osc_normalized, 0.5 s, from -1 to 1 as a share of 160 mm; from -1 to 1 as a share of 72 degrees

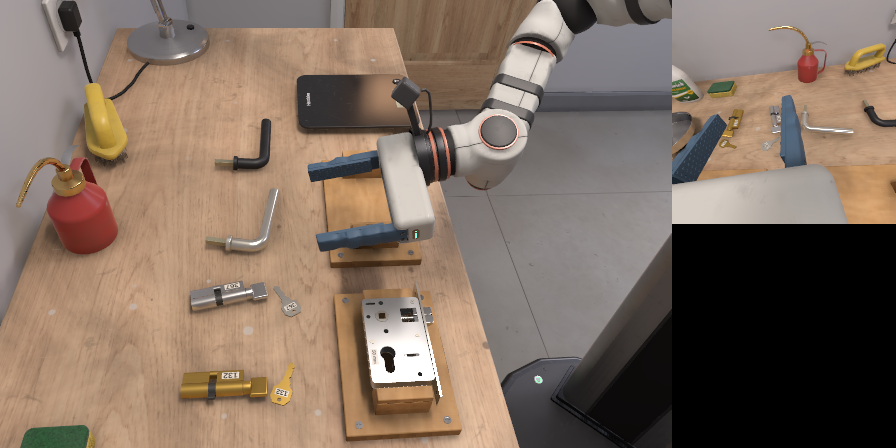R 416 -491 174, 71 -68 -18, -66 -74 17, 86. Camera 788 -169 616, -54 -42 -73, -65 76 4

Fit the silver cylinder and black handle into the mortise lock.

[0.366, -0.320, -0.604, 0.312, 0.242, 0.061, -0.69]
